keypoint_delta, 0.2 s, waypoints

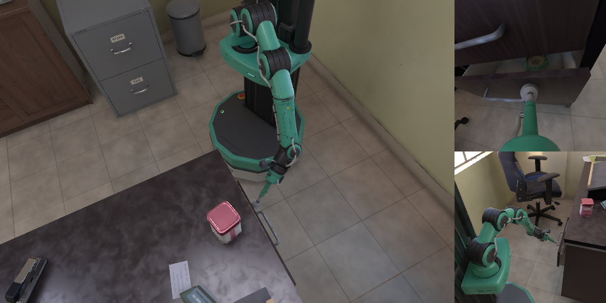R 18 1148 457, -52 63 -58, -58 24 78, 40. Camera 1670, -7 84 53, 100 8 0

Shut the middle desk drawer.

R475501483490497503491493505
